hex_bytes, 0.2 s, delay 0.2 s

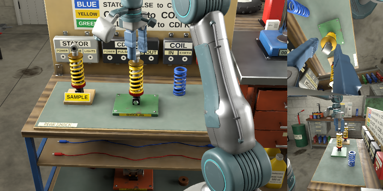R -39 536 1153, 0 100 0, -59 0 -81, 48. Base. Camera 777, 0 52 85, 100 0 0

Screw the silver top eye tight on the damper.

8797E080380A7F02B5786800800800
